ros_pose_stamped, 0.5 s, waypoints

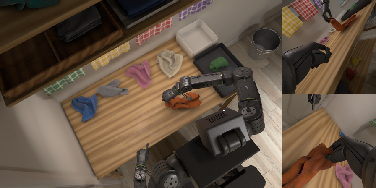R 446 -55 948, 13 0 -99, 14 99 2, 3, tips 11 34 104, 15 50 106, 3 49 106, -11 44 103, -23 44 92. L 259 232 870, 29 -20 -93, -76 54 -36, 0, tips 28 -65 79, 24 -89 104, 5 -34 54, -8 -32 49, -19 -32 46. Base. Camera 57 228 2288, 36 -11 -93, -51 -85 -10
right_pose: {position: {x: 0.4456, y: -0.0554, z: 0.9478}, orientation: {x: 0.073, y: 0.995, z: 0.007, w: 0.065}}
right_gripper: {position: 0.0025}
right_thumb: {thumb_x: 0.0109, thumb_y: 0.0344, thumb_z: 0.1039}
right_index: {index_x: 0.0154, index_y: 0.0497, index_z: 0.1056}
right_middle: {middle_x: 0.0028, middle_y: 0.0495, middle_z: 0.1055}
right_ring: {ring_x: -0.0112, ring_y: 0.0438, ring_z: 0.1028}
right_little: {little_x: -0.0233, little_y: 0.0442, little_z: 0.0919}
left_pose: {position: {x: 0.2593, y: 0.2324, z: 0.8701}, orientation: {x: -0.453, y: 0.873, z: -0.161, w: 0.085}}
left_gripper: {position: 0.0000}
left_thumb: {thumb_x: 0.0276, thumb_y: -0.0652, thumb_z: 0.0790}
left_index: {index_x: 0.0236, index_y: -0.0891, index_z: 0.1042}
left_middle: {middle_x: 0.0049, middle_y: -0.0337, middle_z: 0.0541}
left_ring: {ring_x: -0.0082, ring_y: -0.0318, ring_z: 0.0493}
left_little: {little_x: -0.0187, little_y: -0.0317, little_z: 0.0455}
base: {forward: 0.0000, left: 0.0000, turn_left: 0.000}

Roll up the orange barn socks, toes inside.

right_pose: {position: {x: 0.4467, y: -0.0012, z: 0.8946}, orientation: {x: 0.009, y: 0.999, z: 0.001, w: 0.040}}
right_gripper: {position: 0.0000}
right_thumb: {thumb_x: 0.0173, thumb_y: 0.0656, thumb_z: 0.0860}
right_index: {index_x: 0.0163, index_y: 0.0298, index_z: 0.0966}
right_middle: {middle_x: 0.0037, middle_y: 0.0391, middle_z: 0.1007}
right_ring: {ring_x: -0.0109, ring_y: 0.0424, ring_z: 0.1023}
right_little: {little_x: -0.0232, little_y: 0.0440, little_z: 0.0919}
left_pose: {position: {x: 0.2594, y: 0.2324, z: 0.8700}, orientation: {x: -0.453, y: 0.873, z: -0.161, w: 0.085}}
left_index: {index_x: 0.0241, index_y: -0.0920, index_z: 0.1019}
left_middle: {middle_x: 0.0049, middle_y: -0.0337, middle_z: 0.0540}
left_ring: {ring_x: -0.0082, ring_y: -0.0317, ring_z: 0.0494}
left_little: {little_x: -0.0186, little_y: -0.0317, little_z: 0.0455}
base: {forward: -0.0001, left: -0.0001, turn_left: 0.000}
